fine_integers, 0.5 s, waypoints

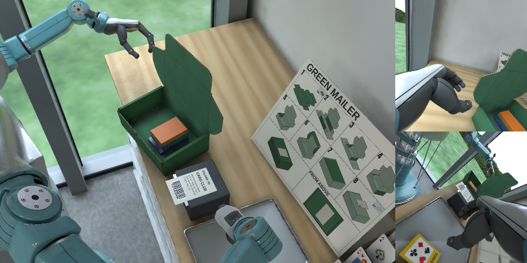R 414 -383 924, 17 -2 -98, 17 99 1, 59, tips 15 10 124, 21 84 125, 4 84 125. L 580 229 970, -2 -87 -50, -100 3 0, 34, tips 15 -22 124, 21 -71 125, 4 -72 125. Base. Camera 70 -698 1908, 38 49 -79, 79 -62 -1
41413,-38277,92366,2518,29564,-145,5899,1522,983,12440,2098,8371,12546,398,8393,12541,57999,22912,97013,15585,-16037,9024,3449,1456,-2217,12417,2148,-7129,12495,395,-7203,12507,0,0,0

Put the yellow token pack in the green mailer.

40063,-44884,88583,2900,29577,-288,5977,1545,1006,12443,2086,8347,12607,393,8409,12527,57966,22903,96979,15588,-16038,9019,3462,1469,-2194,12419,2145,-7134,12492,399,-7153,12505,-3,13,2
